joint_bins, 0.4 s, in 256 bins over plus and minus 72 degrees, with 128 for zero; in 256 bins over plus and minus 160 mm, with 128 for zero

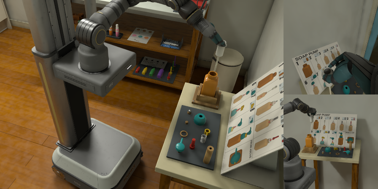R joints -86 72 -111 110 89 49 34, 566 122 312, 60 44 -67, 59 -80 0, 12, tips 13 23 104, 14 57 105, 5 38 52. Torso joints 529. Base. Camera 711 -759 812, -34 65 -68, 87 49 3

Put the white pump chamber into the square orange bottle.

122 135 140 137 140 118 125 0 128 128 128 128 128 128 128 128 128 128 128 128 128
